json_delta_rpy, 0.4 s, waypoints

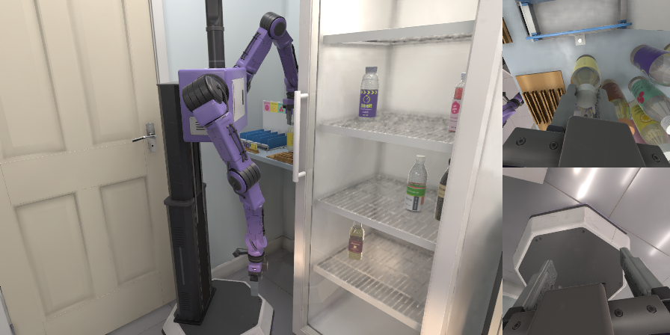R 199 -90 469, 0 0 -100, 0 -100 0, 94. L 305 491 1053, 0 1 -100, 85 53 0, 30. Base. Camera 395 -1203 1341, -17 94 -30, 98 18 -2

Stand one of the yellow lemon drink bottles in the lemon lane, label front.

{"right": {"position": {"x": 0.1, "y": 0.1, "z": 0.0}}, "left": {"position": {"x": 0.2, "y": 0.5, "z": 22.9}, "rotation": {"roll": -0.2, "pitch": 0.1, "yaw": 0.0}, "grip": 0.22}}
